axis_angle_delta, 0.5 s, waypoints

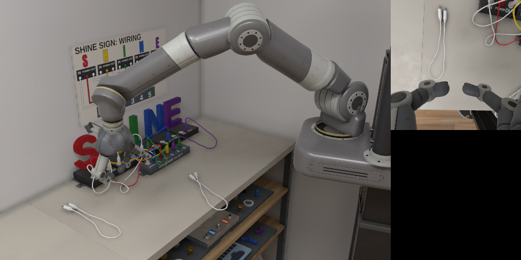R 672 267 170, 11 -14 -98, -23 -97 11, 22, tips 0 -24 157, 30 125 157, 0 22 160, -30 122 159. Base. Camera 57 1248 804, 31 -86 -40, -94 -34 -1

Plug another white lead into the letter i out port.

position: 0.0 4.2 -11.2; rotation: -0.06 -0.20 0.98 8.3; gripper: 2.2; thumb: 0.0 0.0 0.0; index: 0.0 0.0 0.0; middle: 0.0 0.1 0.0; ring: 0.0 0.3 -0.3
base: 0.0 0.0 0.0
